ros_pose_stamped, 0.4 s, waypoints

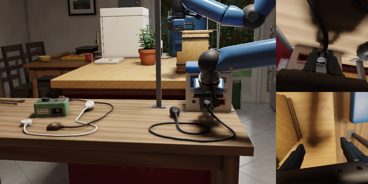R 555 -347 225, 0 0 -100, 0 100 0, 94. L 457 -47 43, -3 -64 -77, 100 -5 0, 26. Camera 572 1018 332, 12 -97 -22, -99 -12 -3
right_pose: {position: {x: 0.5548, y: -0.3466, z: 0.2254}, orientation: {x: 0.000, y: -1.000, z: 0.000, w: 0.000}}
right_gripper: {position: 0.0940}
left_pose: {position: {x: 0.4568, y: -0.0475, z: 0.0431}, orientation: {x: 0.682, y: 0.647, z: -0.247, w: 0.234}}
left_gripper: {position: 0.0262}

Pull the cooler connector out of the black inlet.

right_pose: {position: {x: 0.5548, y: -0.3461, z: 0.2256}, orientation: {x: 0.000, y: -1.000, z: 0.000, w: 0.000}}
left_pose: {position: {x: 0.4473, y: -0.0467, z: 0.0424}, orientation: {x: 0.682, y: 0.647, z: -0.247, w: 0.234}}
left_gripper: {position: 0.0000}
